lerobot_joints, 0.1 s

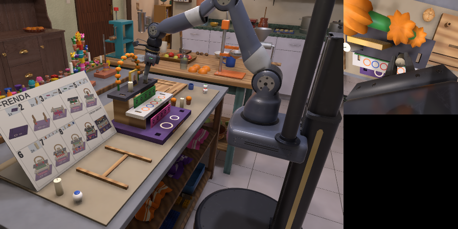R joints 0 39 72 9 56 -34, 619 32 209, 22 13 -97, 50 -87 0, 21. Torso joints 502. Base. Camera 14 1088 595, 36 -83 -44, -91 -41 4
{"j1.pos": -0.3, "j2.pos": 39.4, "j3.pos": 72.2, "j4.pos": 8.8, "j5.pos": 55.8, "j6.pos": -33.9, "grip.pos": 19, "t1.pos": 501.7, "forward.pos": 0.0, "left.pos": 0.0, "turn_left.pos": 0.0}

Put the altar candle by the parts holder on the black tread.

{"j1.pos": -0.3, "j2.pos": 39.5, "j3.pos": 72.7, "j4.pos": 8.9, "j5.pos": 55.2, "j6.pos": -34.0, "grip.pos": 13, "t1.pos": 501.7, "forward.pos": 0.0, "left.pos": 0.0, "turn_left.pos": 0.0}
